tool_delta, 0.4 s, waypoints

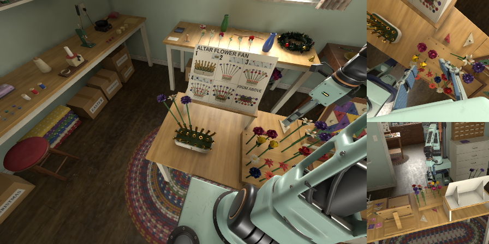R 439 430 319, -8 100 4, 84 4 54, 71. Base. Camera 788, 0 82 57, 100 0 0

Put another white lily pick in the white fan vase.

R411614523500505505500 B500500500
